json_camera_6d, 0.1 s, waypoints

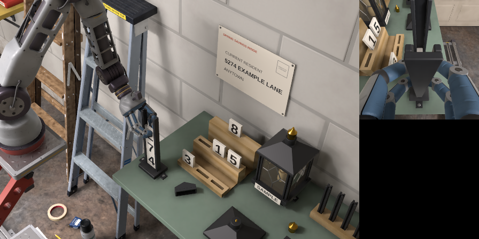R -104 42 1648, 55 83 2, -70 48 -53, 4, tips 19 -9 146, 18 11 146, -18 11 146, -18 -9 146. Camera 1373, 0 -72 -70
{"arm": {"position": [-0.104, 0.042, 1.648], "rotation": [0.447, -0.276, -0.851, -0.705, 0.477, -0.525], "gripper": 0.004, "thumb": [0.019, -0.009, 0.146], "index": [0.018, 0.011, 0.146], "middle": [-0.018, 0.011, 0.146], "ring": [-0.018, -0.009, 0.146]}}

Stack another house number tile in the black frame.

{"arm": {"position": [-0.105, 0.041, 1.648], "rotation": [0.447, -0.271, -0.852, -0.710, 0.473, -0.522], "gripper": 0.006, "thumb": [0.019, -0.010, 0.146], "index": [0.018, 0.013, 0.147], "middle": [-0.018, 0.012, 0.146], "ring": [-0.018, -0.011, 0.146]}}
